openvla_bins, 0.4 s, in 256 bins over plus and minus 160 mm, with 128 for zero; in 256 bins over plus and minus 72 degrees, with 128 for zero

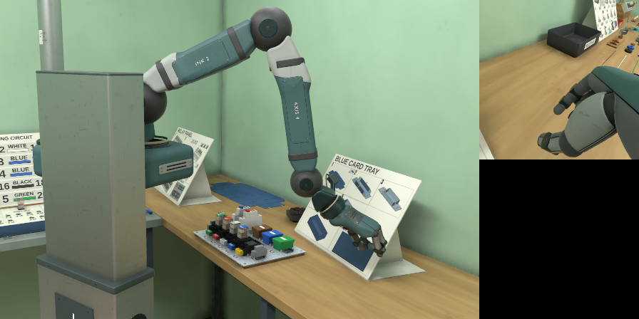R 317 219 1186, 33 78 53, 74 14 -66, 19, tips 16 23 125, 15 71 125, 7 44 74. Base. Camera 556, 2 -98 -19

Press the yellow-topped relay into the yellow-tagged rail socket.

128 128 129 128 128 128 51 128 128 128 128 128 128 128 128 128 128 128 151
